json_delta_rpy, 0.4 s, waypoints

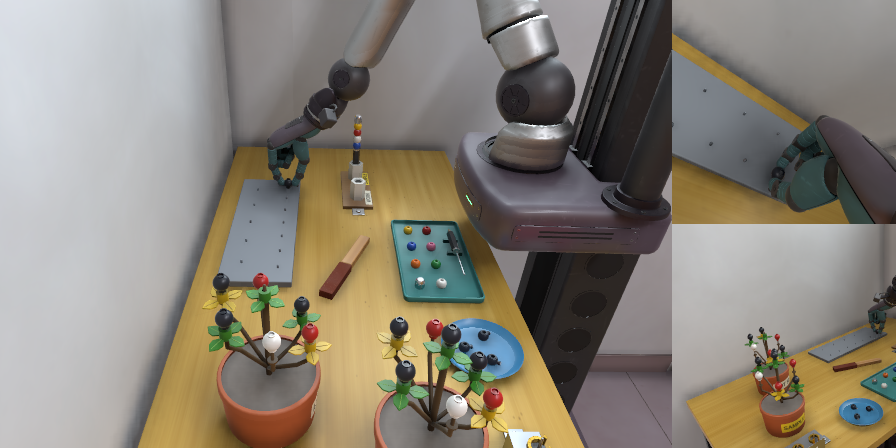R 462 -135 32, 0 0 -100, 100 -8 0, 5, tips 15 31 125, 16 60 126, 7 43 74, -10 40 66, -21 39 59. Camera 382 782 522, -2 -84 -54, -100 0 3

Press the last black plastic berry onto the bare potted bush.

{"arm": {"position": {"x": 0.4, "y": 1.2, "z": 15.7}, "grip": 0.00, "thumb": {"thumb_x": 1.9, "thumb_y": 15.1, "thumb_z": -5.4}, "index": {"index_x": 2.9, "index_y": -14.4, "index_z": -5.7}, "middle": {"middle_x": 0.0, "middle_y": 0.1, "middle_z": -5.5}, "ring": {"ring_x": 0.0, "ring_y": 0.0, "ring_z": -4.4}, "little": {"little_x": 1.0, "little_y": 1.0, "little_z": -4.7}}}
